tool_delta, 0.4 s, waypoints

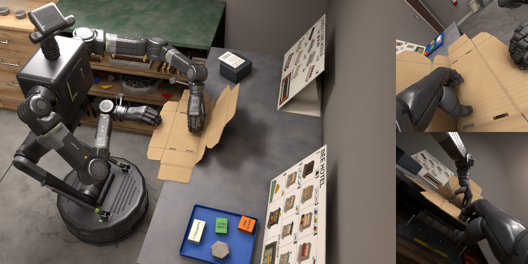R -212 1255 1174, 72 68 -14, 67 -73 -12, 30, tips 15 25 125, 21 69 126, 4 70 125, -12 70 122, -27 72 109. L -44 1233 1143, 1 100 -1, 8 1 100, 65, tips 14 -6 124, 21 -86 125, 4 -87 125, -12 -87 122, -27 -89 109. Base. Camera 1250, -1 75 66, 100 2 0

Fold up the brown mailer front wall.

R501517515501500500501t500500500i500500500m500500500l500500500 L501502514502501500485t502496501i500500500m499501501r500500500l500500500 B500500500
